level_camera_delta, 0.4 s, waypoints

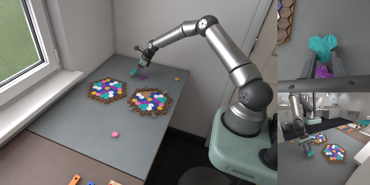R 9 691 1123, -43 90 12, 26 0 97, 28. Base. Camera 748, 2 62 79, 100 -3 0

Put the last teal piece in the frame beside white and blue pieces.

R533500397499439500491 B500500500
